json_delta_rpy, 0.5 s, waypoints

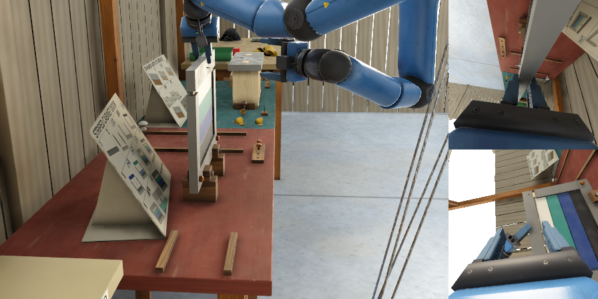R 437 -214 377, 70 -71 0, 0 0 -100, 76. L 612 -277 371, 0 -58 -82, 100 0 0, 21. Base. Camera 431 1147 555, 8 -95 -30, -100 -8 -1

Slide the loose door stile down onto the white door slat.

{"right": {"position": {"x": -0.2, "y": 0.0, "z": 0.1}}, "left": {"position": {"x": 0.2, "y": 0.5, "z": -11.4}, "rotation": {"roll": 0.1, "pitch": 0.0, "yaw": 0.1}, "grip": 0.00}, "base": {"forward": 0.0, "left": 0.1, "turn_left": 0.0}}
